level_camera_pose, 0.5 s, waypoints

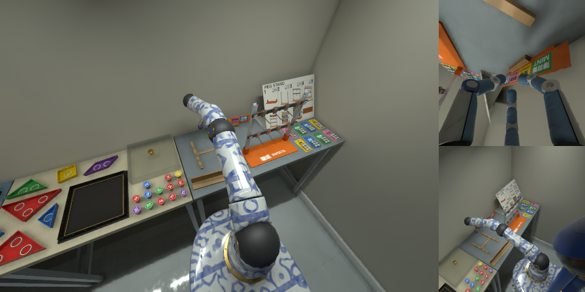R 1 623 771, 57 75 33, -36 -13 93, 26, tips 0 -21 146, 18 11 146, -18 11 147. Base. Head -22 48. Camera 739, 0 74 67, 100 0 0
R500656443557575533464487593026t500500500i500500500m500500500 B500500500 E500500

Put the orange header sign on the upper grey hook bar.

Rt500500501i500500501 B533417506
